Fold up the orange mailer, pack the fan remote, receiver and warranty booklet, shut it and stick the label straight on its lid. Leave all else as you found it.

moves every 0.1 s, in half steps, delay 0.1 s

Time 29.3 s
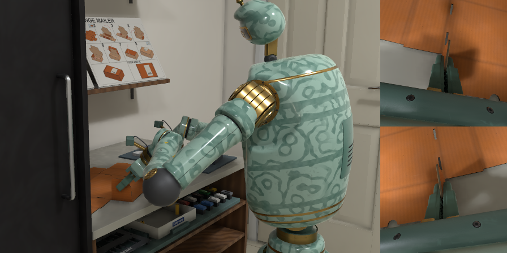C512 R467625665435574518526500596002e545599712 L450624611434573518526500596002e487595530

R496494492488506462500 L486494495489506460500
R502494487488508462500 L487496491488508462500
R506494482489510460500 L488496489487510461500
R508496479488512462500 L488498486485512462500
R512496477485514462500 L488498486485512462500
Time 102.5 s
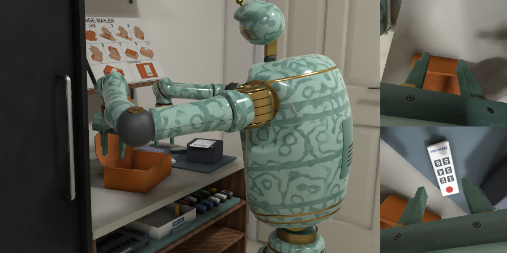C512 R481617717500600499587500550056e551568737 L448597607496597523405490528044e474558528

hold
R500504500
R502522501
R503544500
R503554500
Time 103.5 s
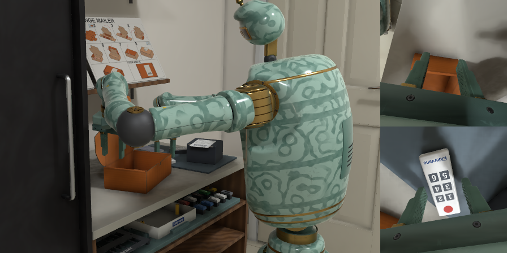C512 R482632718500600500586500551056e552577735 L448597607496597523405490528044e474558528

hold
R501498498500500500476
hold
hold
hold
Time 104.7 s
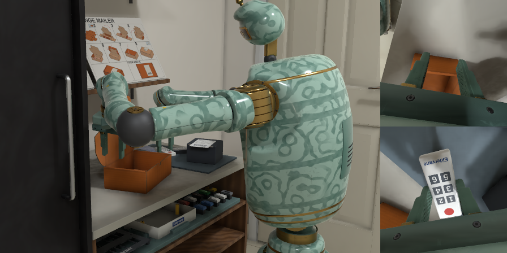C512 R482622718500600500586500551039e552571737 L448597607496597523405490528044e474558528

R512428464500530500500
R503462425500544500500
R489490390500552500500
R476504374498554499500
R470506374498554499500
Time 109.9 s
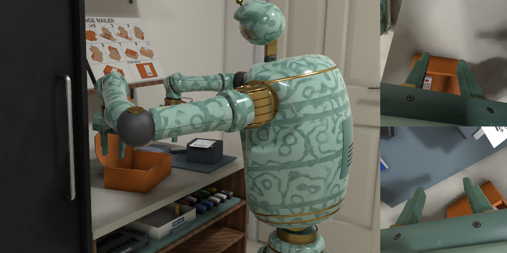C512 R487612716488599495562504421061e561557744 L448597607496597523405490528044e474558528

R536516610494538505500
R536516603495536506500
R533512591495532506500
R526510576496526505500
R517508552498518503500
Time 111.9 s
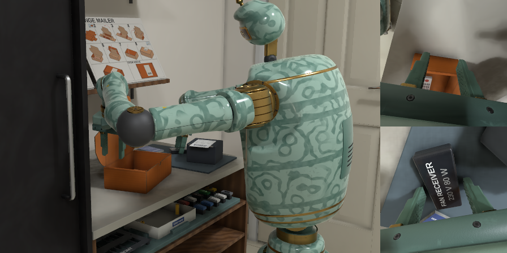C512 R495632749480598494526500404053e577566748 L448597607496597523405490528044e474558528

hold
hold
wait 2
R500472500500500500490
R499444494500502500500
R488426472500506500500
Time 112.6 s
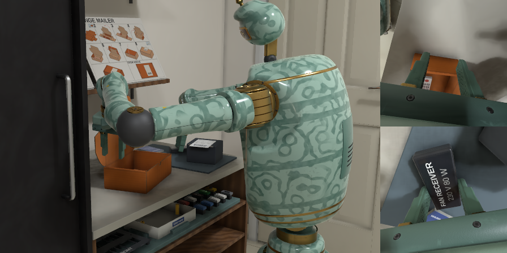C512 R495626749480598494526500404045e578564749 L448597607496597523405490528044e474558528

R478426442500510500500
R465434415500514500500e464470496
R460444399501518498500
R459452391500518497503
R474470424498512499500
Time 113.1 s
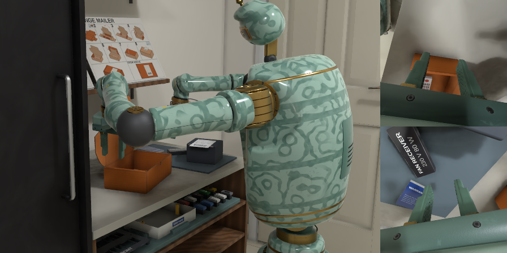C512 R487611730480598498515501401034e571558748 L448597607496597523405490528044e474558528

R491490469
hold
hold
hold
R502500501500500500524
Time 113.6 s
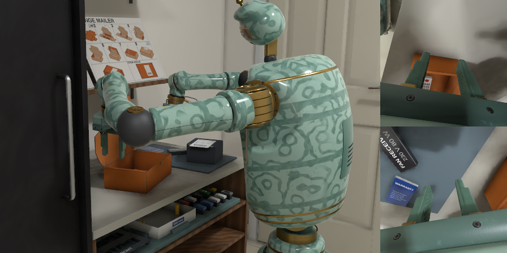C512 R485609723480598498511500401037e565556746 L448597607496597523405490528044e474558528

R510504517500496500500
R518510533500492500500
R527516552500488500500
R531520562500484500500
R535522568500484500500
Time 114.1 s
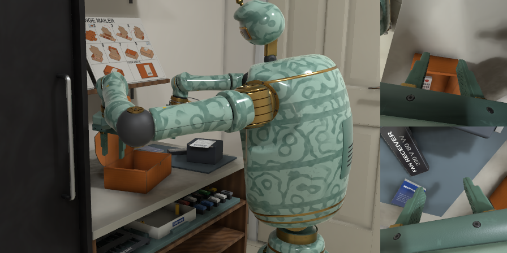C512 R489612731480598496518500402061e569557747 L448597607496597523405490528044e474558528

R534520565500484503500
R529518556502486501500
R521512543500490500500
R512506524500494500500
hold
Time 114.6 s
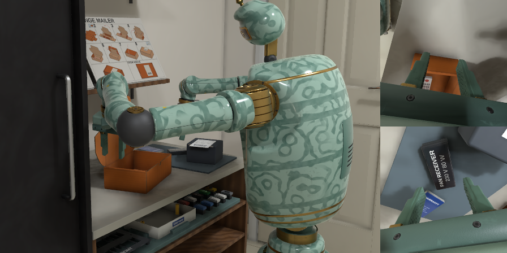C512 R496617746480598494530500405061e579560749 L448597607496597523405490528044e474558528

R502500501
hold
R500502500
R497522498500498500500
R492542497500496500500
R490554497
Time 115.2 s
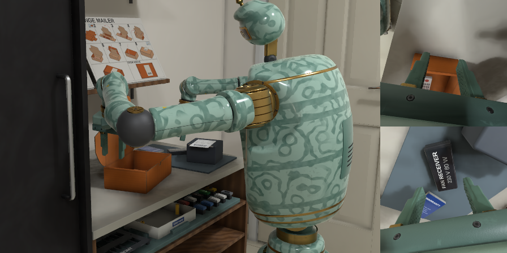C512 R496618746480598494531500405061e579560749 L448597607496597523405490528044e474558528

R490554497500498500500
R492544497
R494534498
R497518498
hold
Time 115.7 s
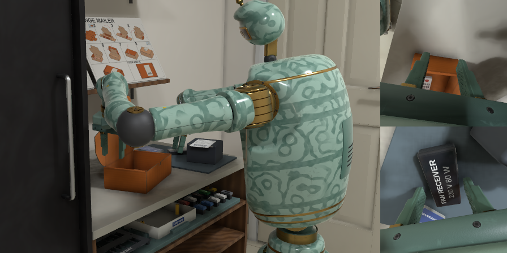C512 R493631745481598493533500405061e575566748 L448597607496597523405490528044e474558528

hold
R500500500500500500476
hold
hold
R503498500
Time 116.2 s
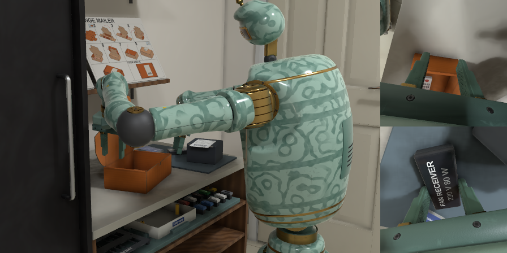C512 R493632745481598493532500405045e575566747 L448597607496597523405490528044e474558528

hold
hold
R500498500500500500490
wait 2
R501472498
R499444494
R490426473502504501500
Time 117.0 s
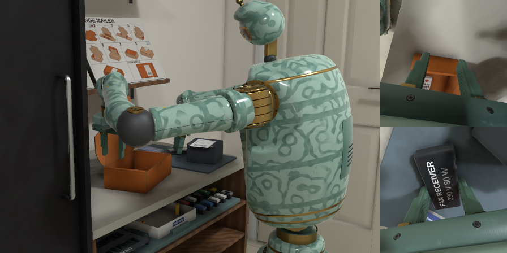C512 R493630745481598493532500405045e575566748 L448597607496597523405490528044e474558528

R480424446500510500500
R469428420500516500500e464466496
R464438404498520499500
R463450391498522499500
R468462385500522500500
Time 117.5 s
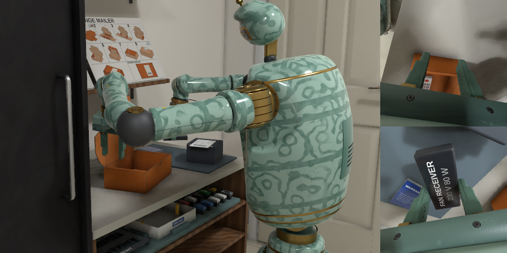C512 R487612730480598496522500403045e569558747 L448597607496597523405490528044e474558528

R473476381500522500500
R475488378500522500500
R474498377500522500500
R467504379500522500500
R457504382499522502500
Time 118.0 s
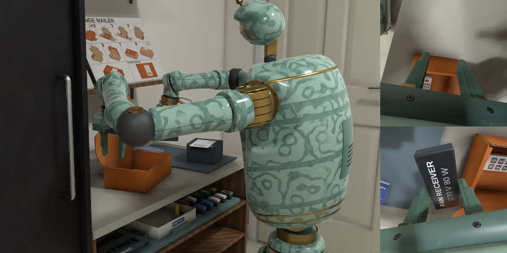C512 R479607699480598500502501400045e551553739 L448597607496597523405490528044e474558528

R448504385499522502500
R441504390499522502500
R437504392499522502500
R436504394499522502500
R440508399499520504500
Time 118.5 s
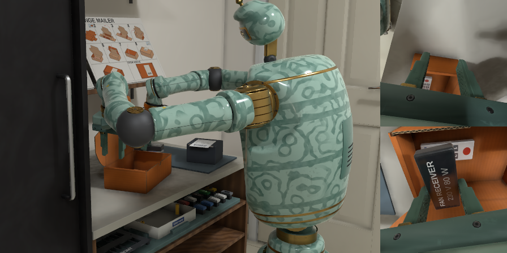C512 R465609670481598504482501402045e528551718 L448597607496597523405490528044e474558528

R450524419499516504500
R465546442499512502500
R481570471
R493584492499502502500
R499576502
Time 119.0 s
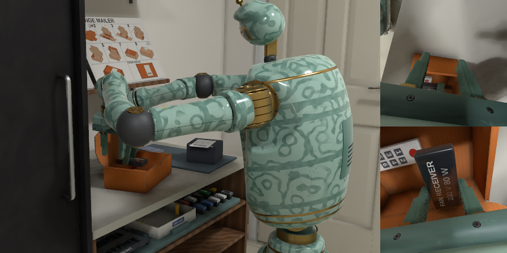C512 R454618651481598507470501405045e517556696 L448597607496597523405490528044e474558528

R502558504
R500542503
R500532503
R502518501
R502506501
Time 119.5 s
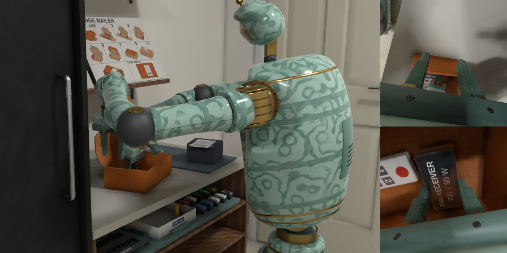C512 R454633651480598506470500405045e518565695 L448597607496597523405490528044e474558528

hold
hold
R500498500500500500500
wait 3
R503500500500500500511
hold
hold
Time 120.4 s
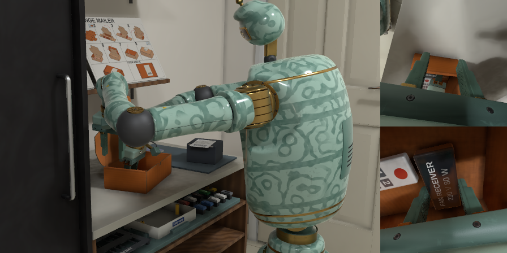C512 R454633651480598506470499405049e518566695 L448597607496597523405490528044e474558528

R500498500
hold
R502482501
R502460501
R502432501
R503410500500500500521
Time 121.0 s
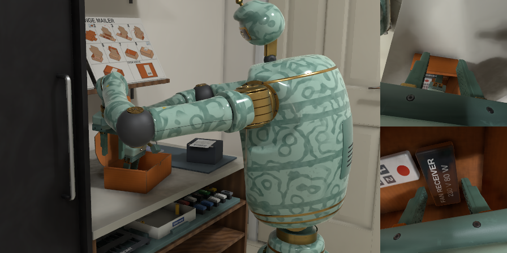C512 R454630651480598506470500405056e518564696 L448597607496597523405490528044e474558528

R513410522501502498500
R528424550501506498500
R543452581500510500500
R551476599500512500500
R557492608500512500500
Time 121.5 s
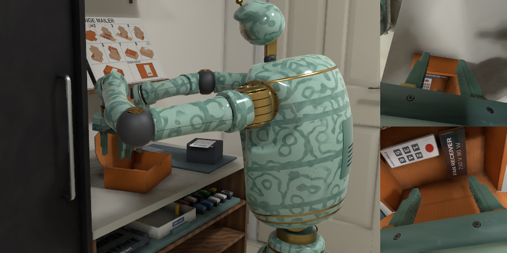C512 R459611660480598507466500406077e521551707 L448597607496597523405490528044e474558528

R559496610500512497500
R559494610500512497500
R557494611501512498500
R555496612501512498500
R549498613501512498500
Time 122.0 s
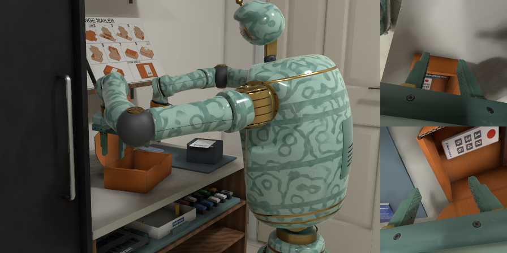C512 R473608688481598509456500410077e539549730 L448597607496597523405490528044e474558528

R535502615501514498500
R517506619500514500500
R494512617500514500500
R476518614501512498500
R463522612501512498500
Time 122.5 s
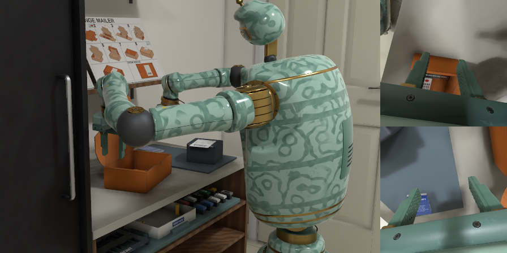C512 R479609718482598511446499416077e555551742 L448597607496597523405490528044e474558528

R454522610500512500500
R455522603500512500500
R458520595502512501500
R464518580502510501500
R470514565502506501500
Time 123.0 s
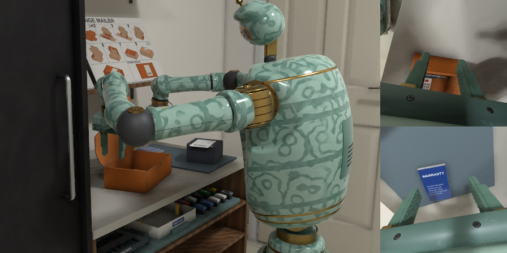C512 R469615746485598512438500422077e549556738 L448597607496597523405489528044e474558528

R482508539502504501500
hold
hold
hold
R500498500502500501500
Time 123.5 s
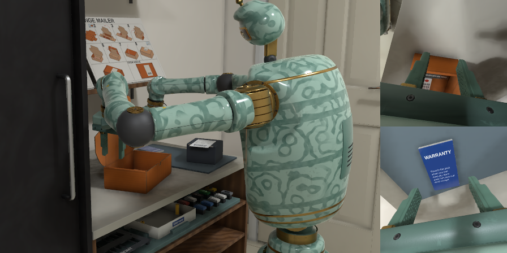C512 R464617755485598513435500424077e544558734 L448597607496597523405489528044e474558528

hold
R500506500
R496526505
R494546508
R493554510
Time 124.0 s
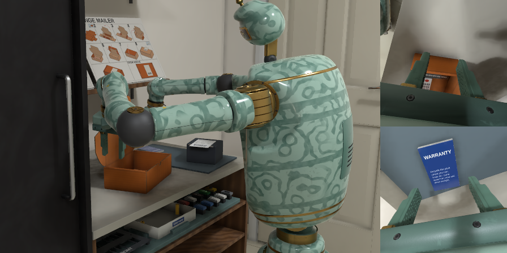C512 R464621756484598514435500424077e542560733 L448597607496597523405490528044e474558528

R493552510
R495542506
R495532504
hold
R500504500
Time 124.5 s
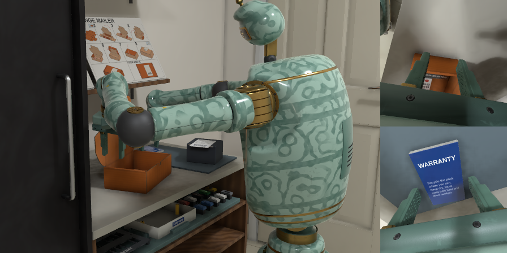C512 R462632758484598514435500424077e539565728 L448597607496597523405490528044e474558528

R502498501500500500493
hold
R501498498500500500493
hold
R500498500500500500493
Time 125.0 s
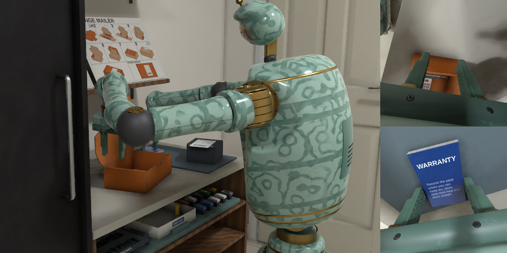C512 R462632758484598514435500424063e538566728 L448597607496597523405490528044e474558528

R500498500
R501498498500500500493
hold
hold
R500498500500500500504
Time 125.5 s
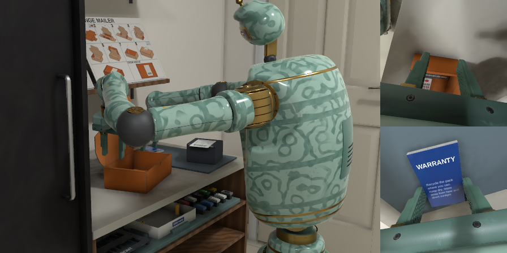C512 R462632758484598514435500424059e538565728 L448597607496597523405490528044e474558528

hold
hold
hold
hold
R501474498
R504448495
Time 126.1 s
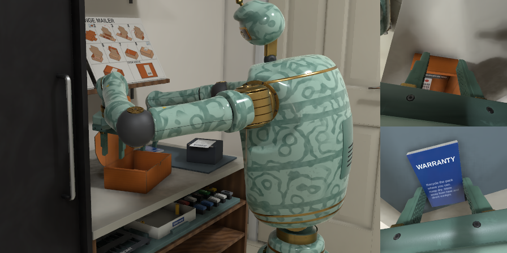C512 R462632758485598514435500424059e538565728 L448597607496597523405490528044e474558528

R514432473500498500500e536460539
R528436444500494500500
R541448416500490500500
R550460398498488499500
R553468390498488499500
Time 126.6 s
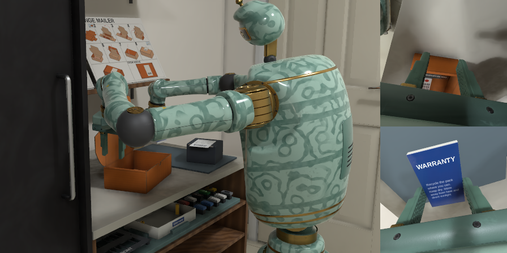C512 R468617745483598514439500421059e551556739 L448597607496597523405490528044e474558528

R553470387498488499500
R547468388498488499500
R542470382498488499500
R522474378498486499500
R501480377500486497500
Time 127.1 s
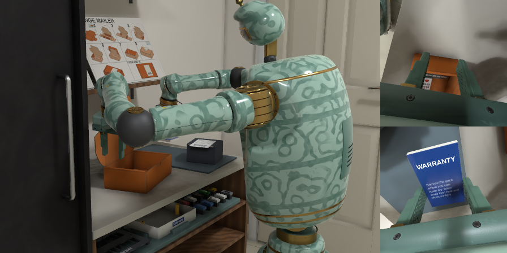C512 R480609716481598511448500415059e554551741 L448597607496597523405490528044e474558528

R476488376500486497500
R460492382498488499500
R449494386499488502500
R444494387499488502500
R443496389499488502500
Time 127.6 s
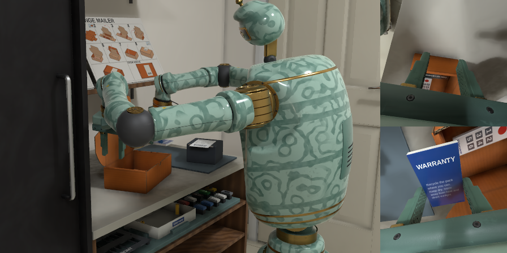C512 R473607688482598509457501410059e538548729 L448597607496597523405490528044e474558528

R442496386499488502500
R444496390499488502500
R447500397500488503500
R459520418500490503500
R471544442499494502500
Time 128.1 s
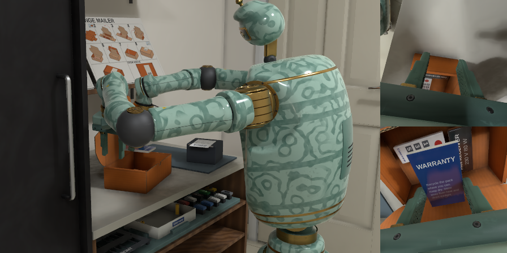C512 R458606659481598507467500406059e521549705 L448597607496597523405490528044e474558528

R484568471499496502500
R494582491
R500576500
R500558503
R502540501
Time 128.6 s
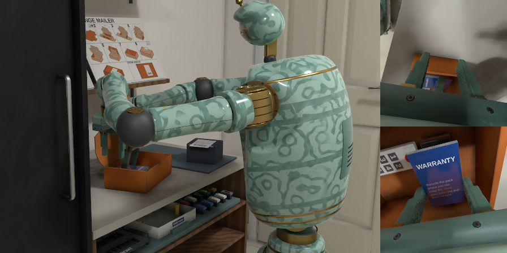C512 R454623651480598506470500405059e518560696 L448597607496597523405490528044e474558528

R502530501
R502516501
hold
hold
R500500500
hold
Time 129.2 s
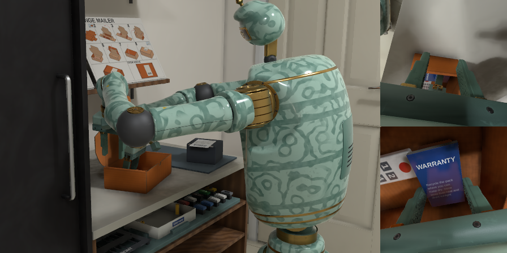C512 R454629651480598506470500405059e518563696 L448597607496597523405490528044e474558528

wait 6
R500498500500500500511
hold
hold
hold
hold
hold
R503500500 L502496501
R504492501e504500498 L503486500e503488500
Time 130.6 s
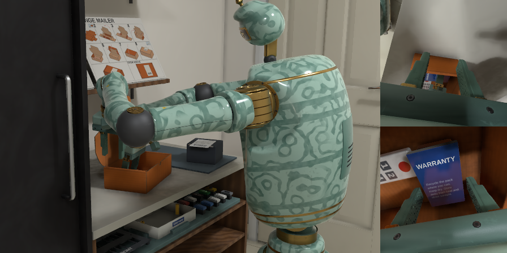C512 R453629651480598506470500405070e518563695 L448597607496597523405490528044e474558528

R503474502e510490493 L503470500e507470500
R502454501e515476486 L503454500e510454500
R503444500502500501500e516468485 L504444498e510448503
R503442500e515466486 L501442498e510446503
R501452498e513468485 L500452500e510452503
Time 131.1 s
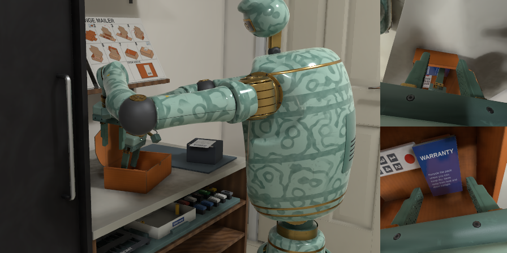C512 R454621651480598507470500405070e521559694 L448588606496597523405489528044e475550528

R500460500e515472483 L502458501e510456503
R500462500e513474482 L500460500e510458503
R503460500e513474482 L500460500e510456503
R503470500498500499500e515480479 L500470500e510462503
Re511496481 Le506478502
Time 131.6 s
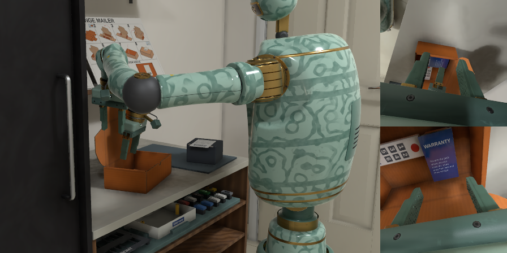C512 R454609651480598507470500405070e524551689 L448576606496597523405490528044e478537529

R500500500
hold
hold
hold
R517492520499486502493 L497490510504500498512
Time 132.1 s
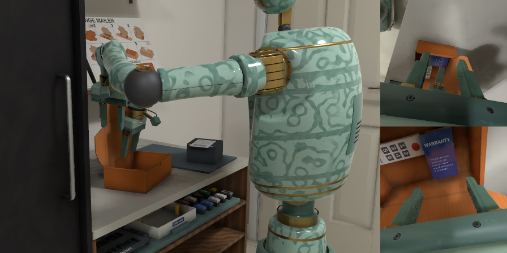C512 R454608651480598506470500405070e526551687 L448575607496597523405490528044e479535529

R533488544497472500500 L492484521506500495500
R551484569494458501493 L489478532508502493500
R561480582492448501500 L488476536510502493500
R570476591489440502493 L486470539514502491500
R574476596489434502500 L483466544515502489500
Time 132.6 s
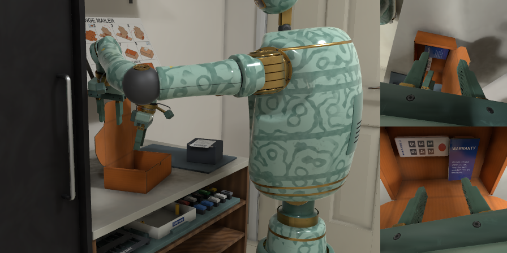C512 R463605664478598497497496400056e534553707 L445571612501596528404493528056e477534534

R570468601489430502495 L479462552517502487500
R561458604489430502500 L479462556517502487500
R537442602490432507500 L479462556517502487500
R515428598488432513500 L480462557517502487500
R490420592487432518500 L483472557511500491500
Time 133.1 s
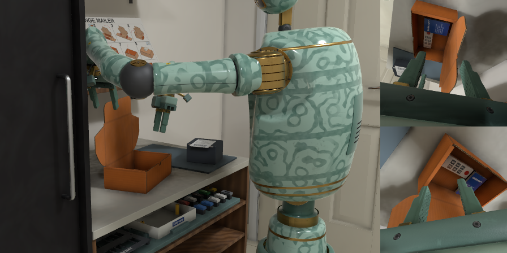C512 R478595690482595475555489417044e554553730 L440561626513590542405499530056e474532547

R469424584486434519500 L486482554508500496500
R445448559487442521500 L489488546
R426474533490450520500 L491492536
R423496513494462515500 L492494531
R434516502496478509500 L493496530
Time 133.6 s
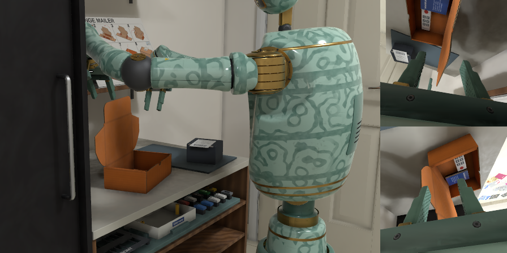C512 R468580708486588455591494459044e547545726 L436557639517586547405502531056e473529561

R455526497499490504500 L498496523
R478518496 L501496513
hold
hold
hold
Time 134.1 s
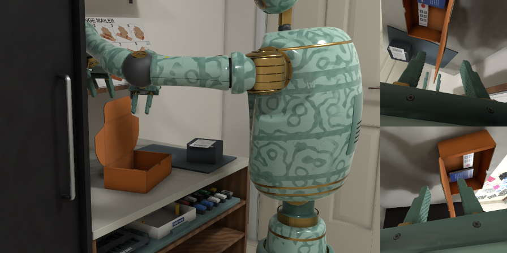C512 R458583708487587452595498470044e534539712 L435556644517586547405502530056e473528567

R498514493 L504516508
R495530484 L507534518
R492540477 L510544524
R495542476 L511546525
R495534479 L509538521
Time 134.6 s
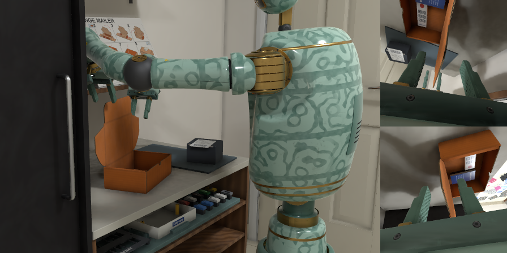C512 R457589705487587452595498470044e533542711 L436562647517587547405502530056e473532568

R496526485 L508530516
R499514492 L504514508
hold
L502498501
R500498500500500500460 L502498501500500500460
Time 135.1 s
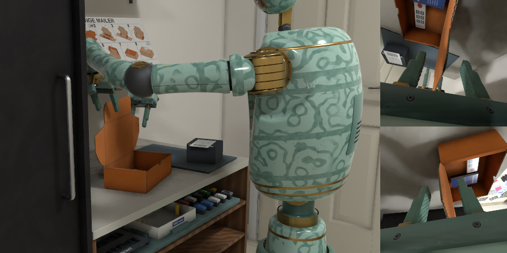C512 R456595702487587452595498470044e533545709 L437569650517586547405502530056e474535570

R500498500500500500460 L500500500500500500460
R501498498500500500461 L501498498500500500460
R503498500 L501498498
hold
hold
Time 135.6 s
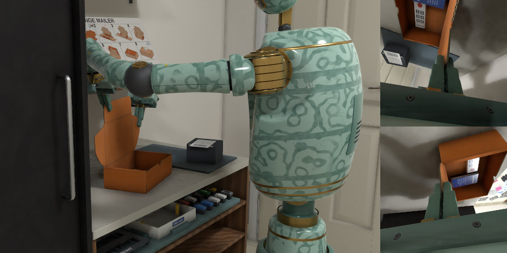C512 R456595702487587452595498470002e533545709 L437569651517586547405502530002e474535570

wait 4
L501496498
hold
hold
hold
L505498496503500512500
L511498495509500529500
L516500492513500544500
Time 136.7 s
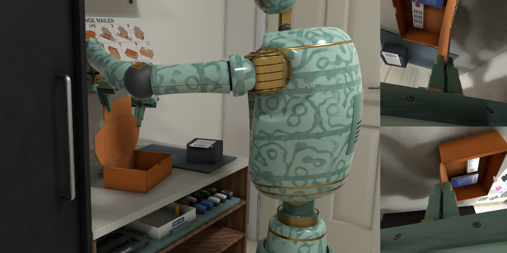C512 R456595702487587452595498470002e533545709 L438569651512587549405496530002e474536569

L520504493517500555500
L523508492520500564500
L523510492521502570500
L523516492522502575500
L522518494523502576500
